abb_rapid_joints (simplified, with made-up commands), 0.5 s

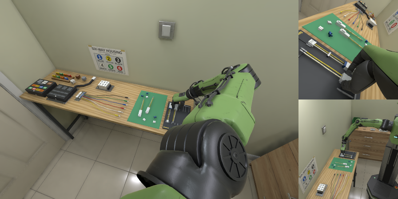R joints -55 80 64 36 64, 250 -612 827, 2 -3 -100, 95 31 1, 5, tips 16 33 124, 16 62 125, 6 46 63, -10 43 55. Torso joints 751. Head -55 48. Camera 95 -65 1505, 38 -55 -74, -82 -57 0
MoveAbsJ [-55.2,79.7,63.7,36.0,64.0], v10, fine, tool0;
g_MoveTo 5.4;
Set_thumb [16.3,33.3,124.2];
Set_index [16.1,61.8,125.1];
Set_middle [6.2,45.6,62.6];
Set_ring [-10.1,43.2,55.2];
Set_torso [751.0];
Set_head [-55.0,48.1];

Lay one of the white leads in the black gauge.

g_MoveTo 11.2;
Set_thumb [16.0,28.9,124.6];
Set_index [15.9,66.1,125.5];
Set_middle [6.2,45.6,62.5];
Set_ring [-10.0,42.8,55.6];
